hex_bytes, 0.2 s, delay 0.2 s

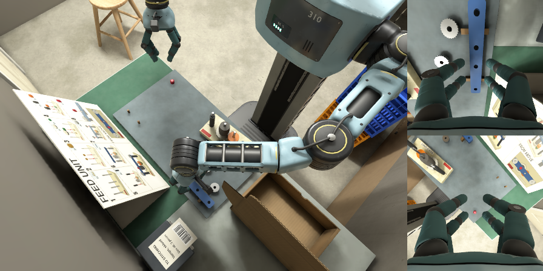R -113 601 519, 0 93 -38, -100 0 -1, 26, tips 19 -21 131, 19 21 131, -19 21 131, -19 -21 131. L -35 789 194, 0 100 0, -73 0 -68, 35, tips 19 26 131, 19 -25 131, -19 -25 131, -19 26 131. Base. Camera 847, 1 92 40, 100 -1 0

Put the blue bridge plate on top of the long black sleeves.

800800800800800800C4880080080080080080080080080080080080080580386B800800800AE2800800800800800800800800800800800800800800800
